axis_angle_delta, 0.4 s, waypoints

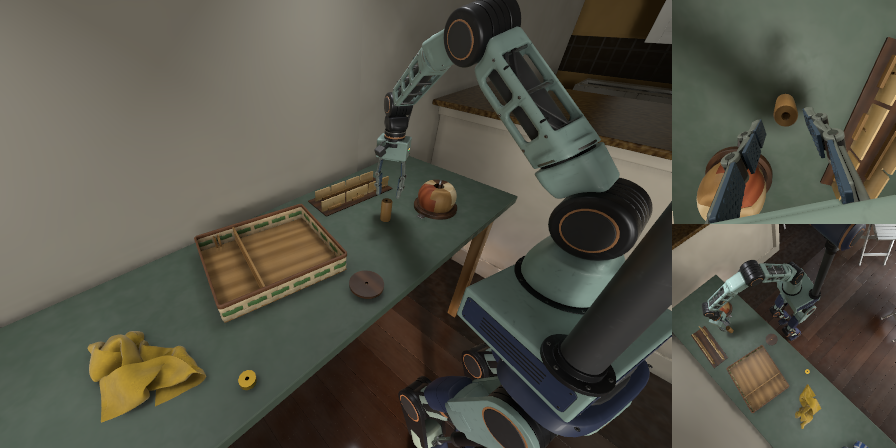R 586 -17 125, 0 0 -100, 77 64 0, 56. Base. Camera -129 544 643, 72 -36 -60, -45 -89 -1

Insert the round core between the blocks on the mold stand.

position: 0.2 0.1 -1.9; rotation: 0.85 -0.49 0.18 0.5
base: 0.0 0.0 0.0
